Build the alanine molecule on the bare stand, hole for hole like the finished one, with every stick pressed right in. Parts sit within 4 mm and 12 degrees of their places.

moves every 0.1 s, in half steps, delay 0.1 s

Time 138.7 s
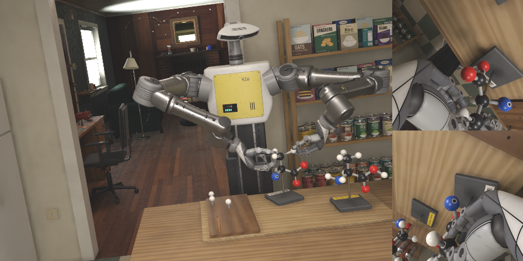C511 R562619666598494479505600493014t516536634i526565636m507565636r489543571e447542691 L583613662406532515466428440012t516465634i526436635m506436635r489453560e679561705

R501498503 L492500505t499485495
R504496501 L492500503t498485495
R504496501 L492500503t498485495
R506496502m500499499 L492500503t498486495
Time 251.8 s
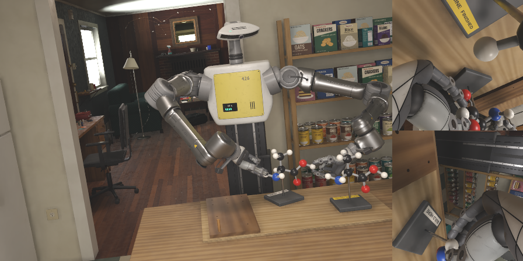C511 R550630656582556490498521598013t516533634i526563636m507561635r489545561e459547687 L600632661401485498515403481014t516466634i526436635m506437635r489455562e689580733

L499494502496498494500t500490498r500499499
Rt501511497 L499488502493498491500t500490498
Rt501511497 L499486504492498488500t500490497
Rt501511497 L499486504493498491500t500491497
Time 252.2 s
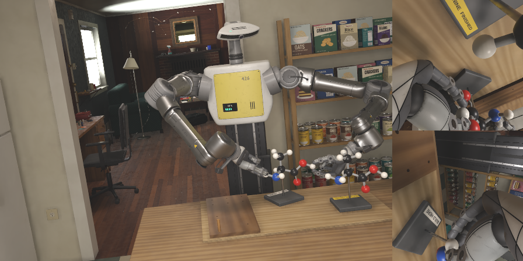C511 R550630656582556490498521598013t516533634i526563636m506561635r489546560e459547687 L600631661401489498512402483013t516466634i526436635m506437635r489454560e690578733

R499498504t501511497 L499490504494496493500t500491497
Rt501511497 L499496502494498498500t499491497
Rt500511497i499493498 L499504502497500503500t499491498
Rt500511497 L499508502500500506500t499491498
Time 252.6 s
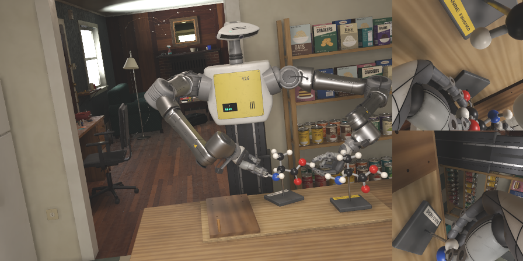C511 R550630656582556490498521598013t516533634i526563636m506561635r489546560e459547687 L600630661400493497507401488013t516466634i526436635m506437635r489454560e691574734

Rt500511497 L499512502502500507500t499491498
Rt500511497 L499512504501500509500t499491497
Rt500511497 L499508502t499491497
Rt500511497 L499502504500500504500t499491497
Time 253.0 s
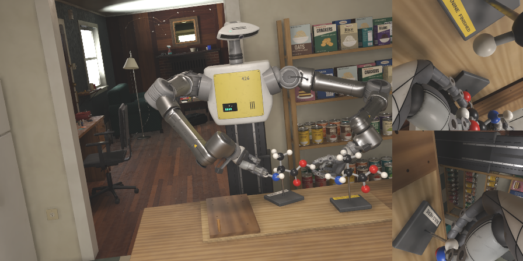C511 R550630656582556490498521598013t516533634i526563636m506561635r489546560e459546687 L601632661401488497512402488013t516466634i526436635m506437635r489454560e690578735

Rt500511497 L499500502t499491498
Rt500511497 Lt499491498
Rt500511497 Lt499491498
Rt500511497 Lt499491497
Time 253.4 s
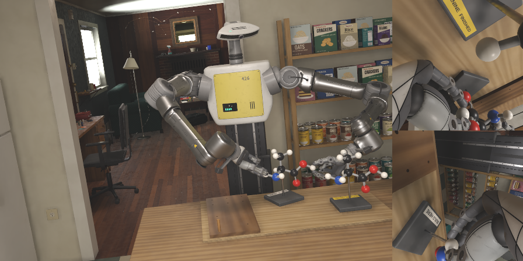C511 R550630656582556490498521598013t516533634i526563636m506561635r489546560e459546687 L601633661401486497515402487013t516466634i526436635m506437635r489454560e690580735

Rt500508498i499494498m500497499 Lt499493498i499504499m500504498
Rt500503500i500498500m500499500 Lt500498500i500501500m500501500
Rt500499500i500501500m500501500 Lt500501500i500499500m500499500
hold
Ri500501500m500501500 L497496501t500501500i500499500m500499500
Rt500499500i500501500m500501500 Lt500501500i500499500m500499500
Rt500497500i500503500m500503500 Lt500503500i500497500m500497500
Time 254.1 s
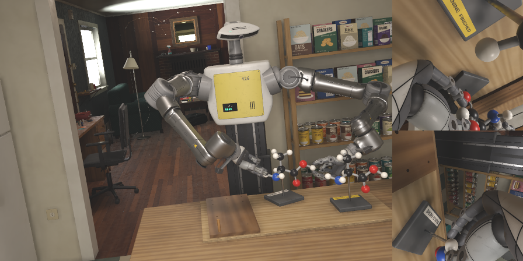C511 R550630656582556490498521598016t515531634i526564636m506562635r489546560e459546687 L601633660401486497514402487017t516468634i526434636m506435635r489454560e690580735

Rt499493499i499508499m500509500r500499503 Lt499506500i500492500m500490500r500501503
Rt499491499i499512499m500513500r500498506 Lt499508500i500490500m500488500r500501506
Rt499494500r500497507 Lt499506500m500491500r500501507
Rt500498500m500506500r500498507 Lt500503500r500501506
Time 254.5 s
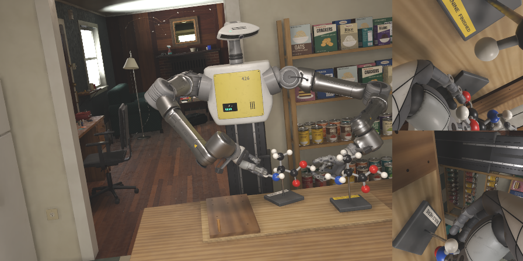C511 R550630656582556490498521598034t514524634i526574635m506573635r489545565e459546687 L601633660401486497514402487033t515474634i526426636m506425635r489455564e690580735

Rt500501500 Lr500501505
Rt500502500m500501500r500500503 Lm501500500r500501504
hold
R497498503r500500501
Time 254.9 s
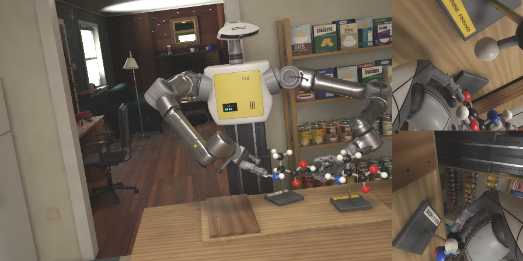C511 R550630656582556490498521598037t514524634i525577635m506576635r489543570e459547687 L601633660401486497514402487037t514476634i526424636m507423635r489456570e690580735

R494496504 L503500503
R490494503 L507500503
R486488503 L514500503
R481484505 L521500506
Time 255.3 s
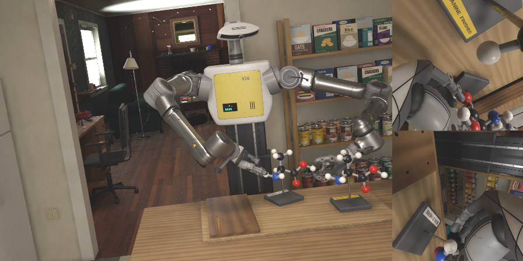C511 R548629656582556490498521598037t514524634i525577635m507577635r489543571e458546687 L602633660401486497514402487037t514476634i526424636m507423635r489456571e690580735

R471478508 L532500506
R463470507 L541498509
R459460508 L542492520
R457454507 L539482532
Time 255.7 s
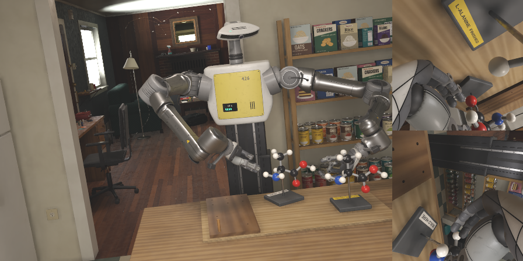C511 R542624657582556489498522598037t514524634i525577635m507577635r489543571e454542689 L609633662401486497514402487037t514476634i526424636m507423635r489456571e691578737

R457448505 L535472543
R460446504 L531466548
R465450502e484464513 L528460545
R472460500 L524458537
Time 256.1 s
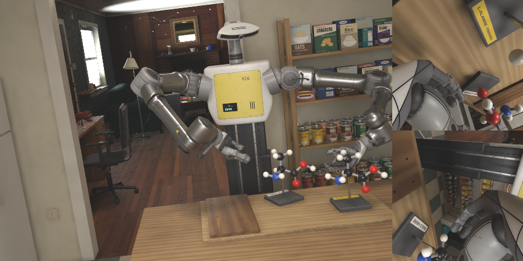C511 R534614658582556489498522598037t514524634i525577635m507577635r489543571e446535692 L617628670401486496514402487037t514476634i526424636m507423635r489456571e695569744

R481470499 L517464528
R489480500 L510472519
L505484510
R497496503
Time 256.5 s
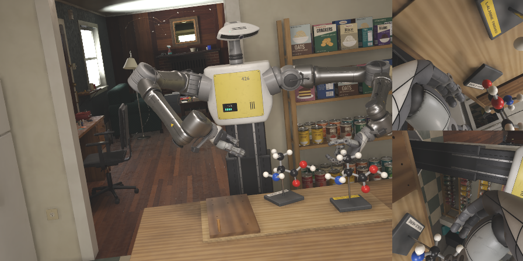C511 R531608657582556489498521598037t514524634i525577635m507577635r489543571e444530695 L620621675401486496514402487037t514476634i526424636m507423635r489456571e697559749

hold
hold
hold
hold
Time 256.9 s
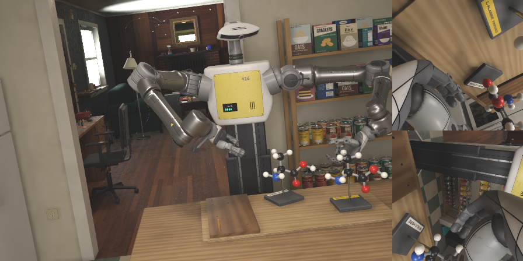C511 R530608657582556490498521598037t514524634i525577635m507577635r489543571e444529695 L621621675401486497514402487037t514476634i526424636m507423635r489456571e697558749

hold
hold
hold
hold
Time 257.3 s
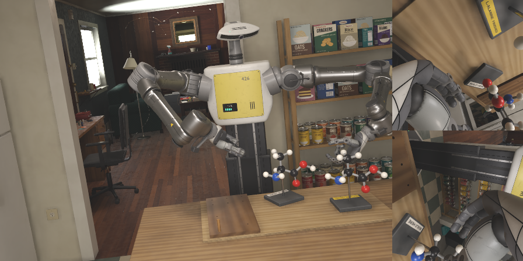C511 R530608657582556490498521598037t514524634i525577635m507577635r489543571e444529695 L621621675401486497514402487037t514476634i526424636m507423635r489456571e697558749

hold
hold
hold
hold
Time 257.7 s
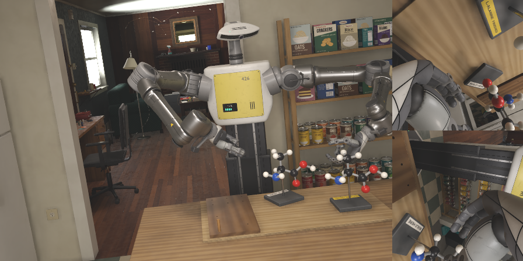C511 R530608657582556490498521598037t514524634i525577635m507577635r489543571e444529695 L621621675401486497514402487037t514476634i526424636m507423635r489456571e697558749

done
